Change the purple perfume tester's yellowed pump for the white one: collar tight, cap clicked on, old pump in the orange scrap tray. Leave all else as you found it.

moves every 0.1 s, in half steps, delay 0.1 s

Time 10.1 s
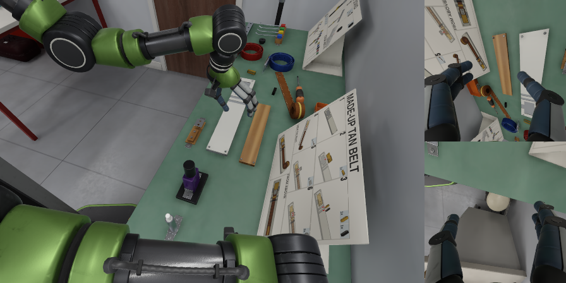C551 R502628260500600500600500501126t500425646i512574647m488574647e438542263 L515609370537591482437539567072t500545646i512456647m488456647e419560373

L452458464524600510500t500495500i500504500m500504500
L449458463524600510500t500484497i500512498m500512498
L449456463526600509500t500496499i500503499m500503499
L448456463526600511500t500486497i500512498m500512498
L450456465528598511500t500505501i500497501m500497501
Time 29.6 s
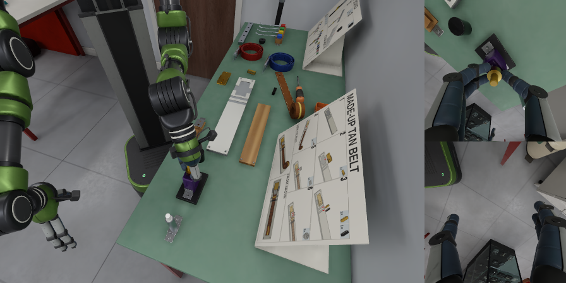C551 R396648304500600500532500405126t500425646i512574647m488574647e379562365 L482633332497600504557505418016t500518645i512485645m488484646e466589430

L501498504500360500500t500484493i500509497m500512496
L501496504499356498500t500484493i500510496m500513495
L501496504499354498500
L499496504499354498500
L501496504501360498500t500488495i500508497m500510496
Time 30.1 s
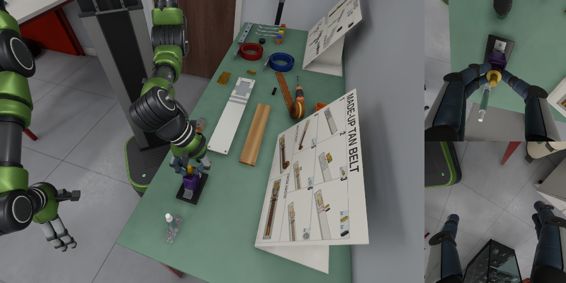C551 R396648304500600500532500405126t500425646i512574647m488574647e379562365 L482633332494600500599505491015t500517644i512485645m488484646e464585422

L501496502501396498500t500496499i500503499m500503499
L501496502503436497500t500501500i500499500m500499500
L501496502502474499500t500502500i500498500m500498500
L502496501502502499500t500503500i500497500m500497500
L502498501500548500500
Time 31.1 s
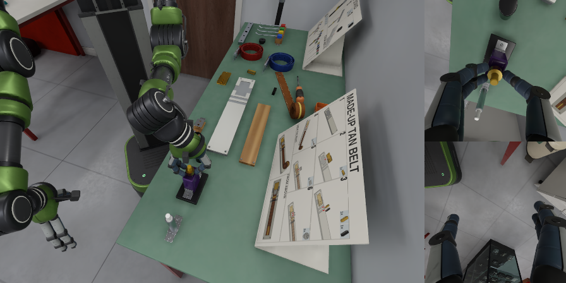C551 R396648304500600500532500405126t500425646i512574647m488574647e379562365 L481633332495600502598505479023t500521644i512481646m488480646e464583420

L502498501498646499500t500502501i500498501
L502498499496638499500t500498501i500503501m500503500
L502498499496604499500t500497501
L502498499496562499500t500496500i500505500m500504500
L501498502498528501500t500495500i500505500m500504500
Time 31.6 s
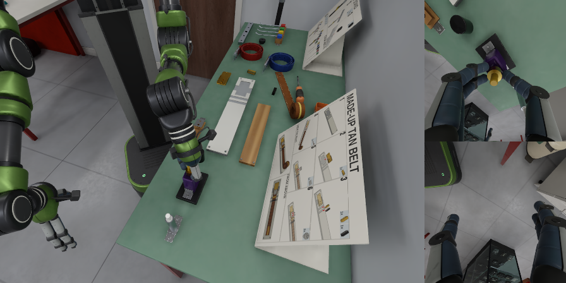C551 R396648304500600500532500405126t500425646i512574647m488574647e379562365 L481633332498600504541504409021t500520645i512482647m488481646e467590431

Lt500499500i500501500m500499500
Lt500493498i500505498m500504499
Lt500487494i500511495m500510496
Lt500485493i500512495m500511496
Lt500489495i500508497m500507497
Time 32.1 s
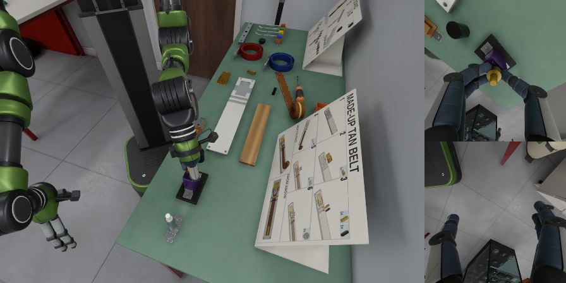C551 R396649304500600500532500405126t500425646i512574647m488574647e379562365 L482633332498600504537504407015t500517645i512485646m488484646e467590431

L499496504500476500500t500489496i500509497m500509497
L499496504500432500500
L499496504500390500500t500487495i500510497m500510497
L501496504499364498500t500485494i500511497m500510497
L501496504499354498500t500483493i500512496m500512496
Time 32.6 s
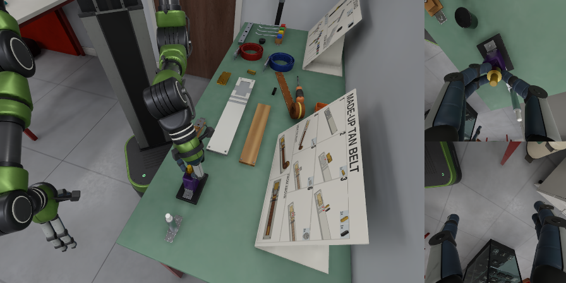C551 R396649304500600500532500405126t500425646i512574647m488574647e379562365 L482633332496600503575505434015t500517645i512486646m488484646e466588428

L501496504499352498500t500482492i500512495
L501498504499350498500
L501496502501350498500t500483493
L501496502501372496500t500492497i500506498m500506498
L501496502501414496500t500501500i500501500m500501500
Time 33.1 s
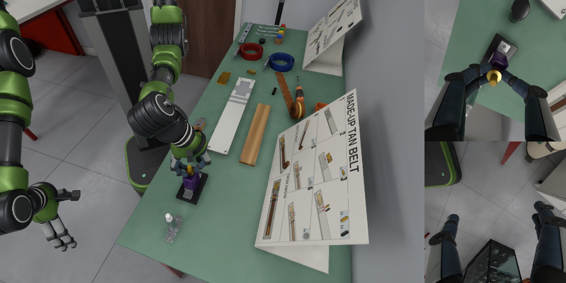C551 R396648304500600500532500405126t500425646i512574647m488574647e379562365 L482633332494600499598506520014t500516644i512486646m488484646e465582418

L501496502501456498500t500502500i500499500m500499500
L502498501502484499500t500503500i500498500m500497500
L502498501502522499500t500503500i500496500m500496500
L502498501500570500500
L501498502500610500500t500501500
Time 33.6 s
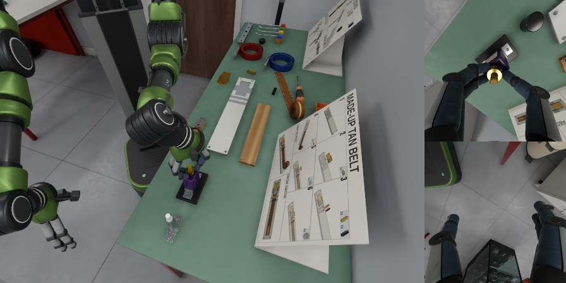C551 R396649304500600500532500405126t500425646i512574647m488574647e379562365 L482633332496600499594504534023t500521645i512481646m488480646e465579414

L501498502500632500500i500498500
L501498502499642498500t500501500i500497500m500499500
L501498502498644499500m500498500
L501498502498646499500t500502500
L501498502498644499500
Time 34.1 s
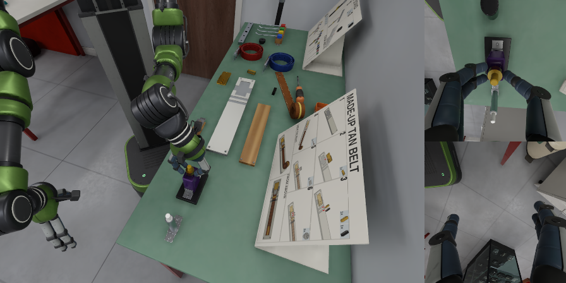C551 R396648304500600500532500405126t500425646i512574647m488574647e379562365 L481633332496600503587505451026t500522645i512479646m488479646e465586424

L502496499496622499500t500497500i500505500m500504500
L502496499496582499500t500497501i500505500
Lt500497501
L501498502498514501500t500496500i500504500m500504500
L501500502501476502500t500498500i500501500m500501500
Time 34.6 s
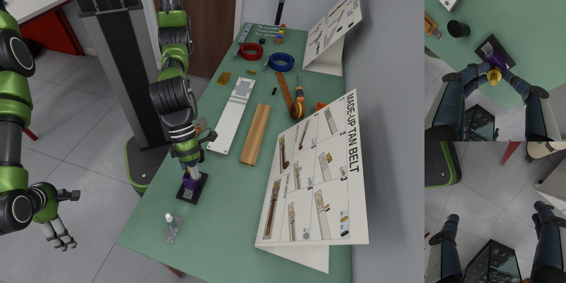C551 R396648304500600500532500405126t500425646i512574647m488574647e379562365 L481632332499600504539504408021t500520646i512482646m488482646e467590431

L501500504501430502500t500496498i500503499m500503499
L501498504500390500500t500489496i500508497m500508497
L501498504499366498500t500483492i500513495m500513495
L501496504499358498500t500483492
L501496504499354498500t500483493i500512496m500513496
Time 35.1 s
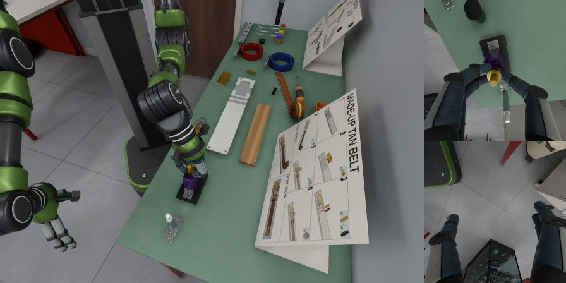C551 R396649304500600500532500405126t500425646i512574647m488574647e379562365 L482633332495600502588505453015t500517644i512485646m488484646e465587426

L499496504499354498500i500513495
L499496504501354498500
L501496504501376498500t500492497i500506498m500506498
L501496502501416498500t500499500i500499500m500500499
Lt500501500i500498500m500498500
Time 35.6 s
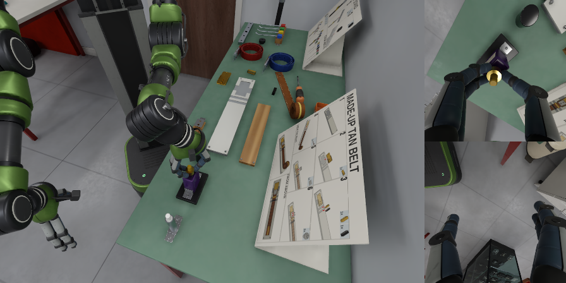C551 R396649304500600500532500405126t500425646i512574647m488574647e379562365 L481633332496600497592505540016t500517644i512485646m488484646e465579414

L502496501502486499500t500503500i500497500m500497500
L502496501502524499500m500497500
L501498502501570502500i500498500
L499500502500610500500
L499498502500634500500
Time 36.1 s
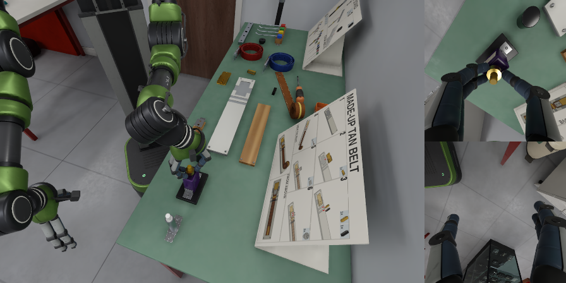C551 R396649304500600500532500405126t500425646i512574647m488574647e379562365 L482632332496600499596505527022t500520644i512481646m488480646e465579414

L501498502499642498500i500498500m500499500
L501498502499644498500
L501498502498644499500
L501498502498646499500
L502496499496624499500t500503501i500504500m500504500
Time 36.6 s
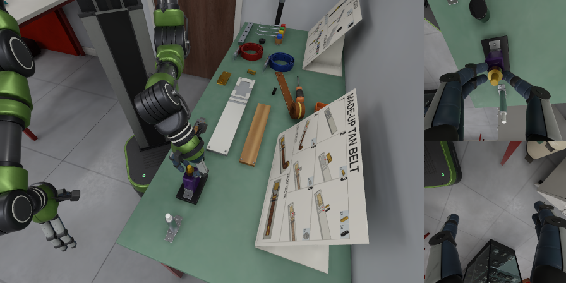C551 R396648304500600500532500405126t500425646i512574647m488574647e379562365 L481633332496600504575505435024t500521644i512479646m488479646e465587426

L502496499496584499500
Lt500502501m500503501
L501498502498512501500i500504501m500504501
L501500504500474500500t500498500i500501500m500501500
L501500504501428502500t500491497i500505498m500505498
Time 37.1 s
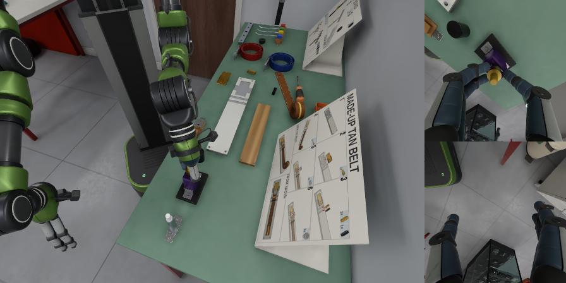C551 R396648304500600500532500405126t500425646i512574647m488574647e379562365 L481632332498600504541504409023t500523645i512484647m488483647e467590431

L501500504500390500500t500485495i500510496m500509496
L501498502500368500500t500483493i500512495m500512495
L501496502499358498500i500510496m500512495
L501496502499354498500t500484494i500511496m500514495
L501496502501354498500
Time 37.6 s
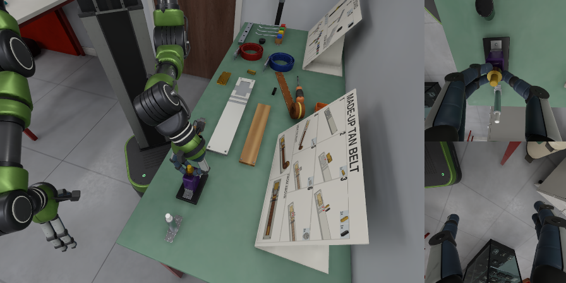C551 R396648304500600500532500405126t500425646i512574647m488574647e379562365 L481633332495600502592506462015t500518644i512487645m488484646e465587426

L501496502501354498500
L502494501501376498500t500492497i500506498m500507498
L502494501501416498500t500501500i500501500m500499500
L502496501501454498500t500502500i500499500m500498500
Lt500503500i500498500m500497500
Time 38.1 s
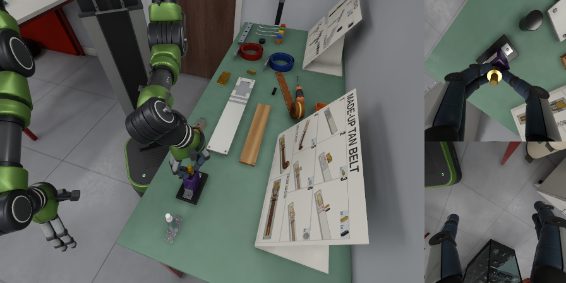C551 R396649304500600500532500405126t500425646i512574647m488574647e379562365 L481633332496600498589504545018t500519644i512485646m488483646e465578413

hold
Li500499499
Lt500499500
hold
L501498504500508500500
L501498502500546500500t500499500
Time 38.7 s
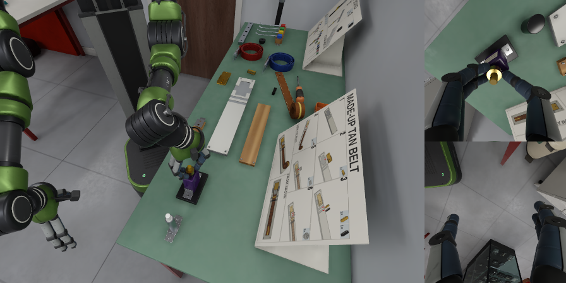C551 R396648304500600500532500405126t500425646i512574647m488574647e379562365 L482632332497600498588504548021t500520644i512483645m488481646e465577412

L501498502500590500500
L501498502500624500500
L501498502500642500500
L501498502500646500500i500502500
L501498502498648499500
